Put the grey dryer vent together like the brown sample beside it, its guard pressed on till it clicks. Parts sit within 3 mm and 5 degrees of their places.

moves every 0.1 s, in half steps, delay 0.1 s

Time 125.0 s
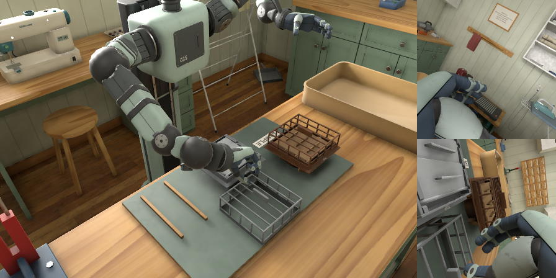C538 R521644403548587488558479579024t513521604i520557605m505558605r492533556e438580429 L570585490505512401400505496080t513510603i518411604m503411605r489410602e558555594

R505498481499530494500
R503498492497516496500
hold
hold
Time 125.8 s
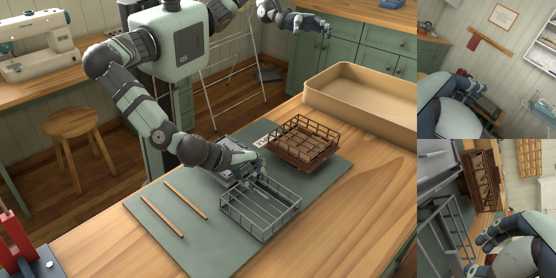C538 R523645399547586479571478567024t513521604i520557605m505558605r492533556e434578430 L570585490505512401400505496080t513510603i518411604m503411605r489410602e558555594

R522532487508500511500
R513532492505500509500
R504524497
R498516502
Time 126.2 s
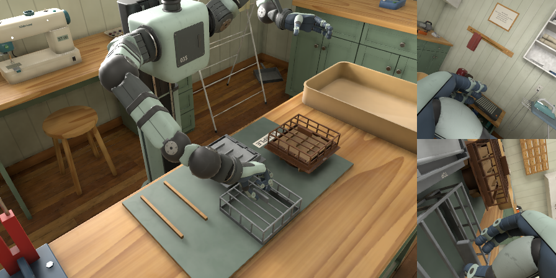C538 R527652396540590484573479566024t513521604i520557605m505558605r492533556e442584429 L570585490505512401400505496080t513510603i518411604m503411605r489410602e558555594

R499508504
hold
hold
hold
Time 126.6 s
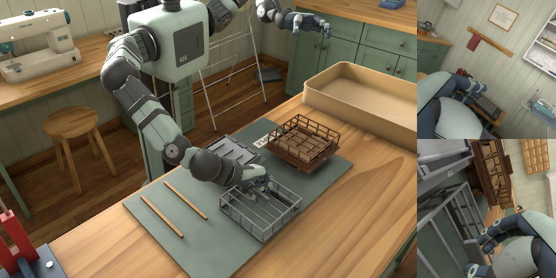C538 R527653396540590484573479566023t512522604i520557605m505558605r492533556e443586429 L570585491505512401400505496080t513510603i518411604m503411605r489410602e558555594

Rt501502501i500496500m500497501
Rt501504501i500495500m500496501
Ri500494500m500495500
Rt500506500i500494500m500494500
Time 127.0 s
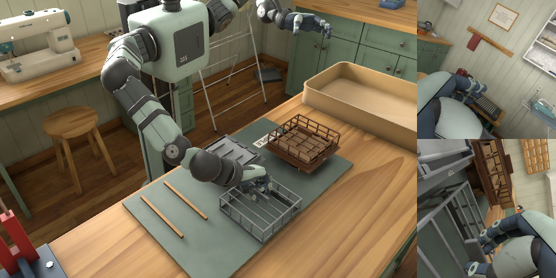C538 R527653396540590484573479566017t513524605i520553606m505555606r492533556e443586429 L570585490505512401400505496080t513510603i518411604m503411605r489410602e558555594

Rt500506500i500494500m500494500
Rt500506500i500494500m500494500
Rt500506500i500494500m500494500
Rt500507499i500494499m500494499
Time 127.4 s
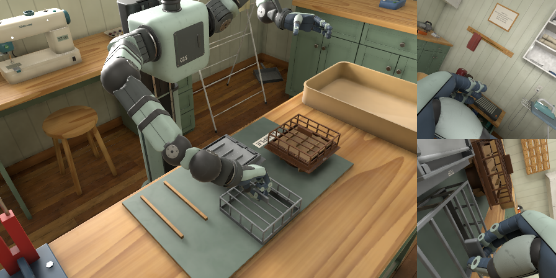C538 R527653396540590484573479566005t513530605i520547606m505548606r492533556e443586429 L570585490505512401400505496080t513510603i518411604m503411605r489410602e558555594

Rt500505498i499497498m500498498
Rt501510496i499496498m499497497r500501498
Rt501514495i498495498m499495497r500500497
Rt501513495
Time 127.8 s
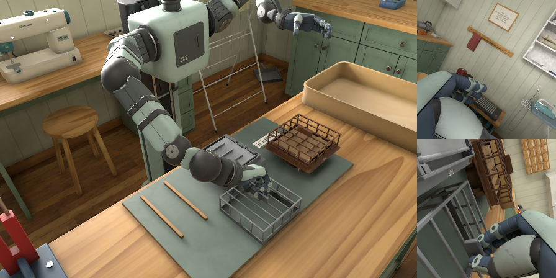C538 R527653396540590484573479565002t513532605i520546606m505547605r492534555e443586429 L570585490505512401400505496080t513510603i518411604m503411605r489410602e558555594

R498484502i498494497m500494497r500500498
R498462502t502511496r500500498
R498434502
R499412504i499494498r500500498
